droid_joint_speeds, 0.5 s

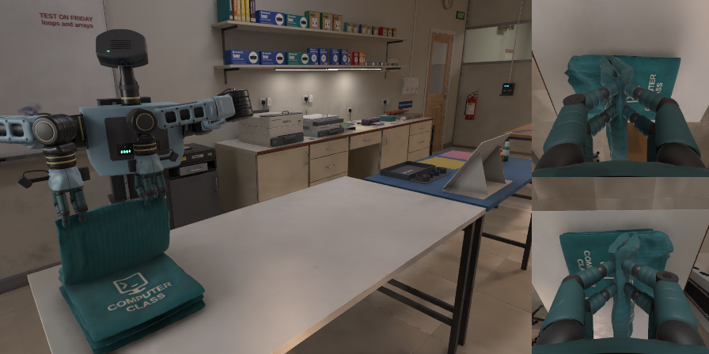R joints 113 60 -107 117 -79 87 44, 425 -229 1032, 1 0 -100, -98 -18 -1, 3, tips 17 -11 129, 19 8 128, -19 10 128, -19 -10 129. L joints 105 13 -96 100 -77 85 96, 390 -33 1031, 1 0 -100, 98 17 1, 1, tips 19 9 128, 19 -8 129, -19 -10 129, -19 8 128. Torso joints 716. Base. Camera 1341 -201 1346, -84 47 -27, 50 87 -3

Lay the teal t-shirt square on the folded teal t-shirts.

[-0.13, -0.11, -0.03, -0.17, -0.08, -0.13, -0.06, 1.00, 0.000, 0.000, 0.000, 0.000, 0.000, 0.000, 0.000, 0.000, 0.000, 0.000, 0.000, 0.000, -0.08, -0.01, -0.08, -0.13, -0.09, -0.06, -0.12, 1.00, 0.000, 0.000, 0.000, 0.000, 0.000, 0.000, 0.000, 0.000, 0.000, 0.000, 0.000, 0.000, 0.000, 0.000, 0.000, 0.000]
